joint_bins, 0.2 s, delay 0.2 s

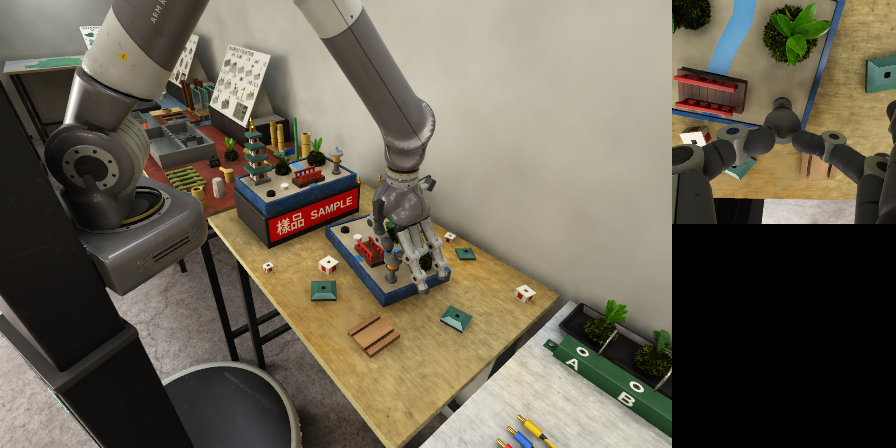R joints 42 31 -10 113 -2 41 43, 382 -384 110, 1 -2 -100, -36 -93 1, 15, tips 0 -20 158, 30 106 171, 0 18 160, -30 108 170. Torso joints 782. Base. Camera -175 -585 581, 70 44 -56, 54 -84 0

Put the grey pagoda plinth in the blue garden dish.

126 122 126 127 125 136 127 75 128 116 129 128 127 129 128 141 130 128 135 121 128 128 128 128
